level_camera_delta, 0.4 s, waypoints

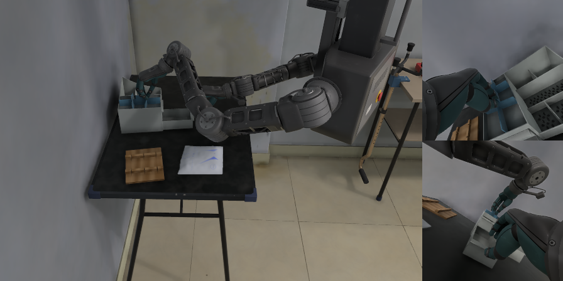R -51 886 1363, -63 77 -11, -76 -64 -7, 31, tips 15 24 125, 21 69 125, 4 70 125, -13 70 122. L -249 811 1348, -17 98 -8, 97 18 19, 0, tips 15 -41 124, 20 -52 126, 4 -56 125, -13 -48 121. Base. Camera 1737, 1 61 79, 100 -2 0

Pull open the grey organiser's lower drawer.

R501501500500500500499t500500500i500500500m500499500r500500499 L503498501500500500515t500511500i500487499m500490499r500488500 B500500500
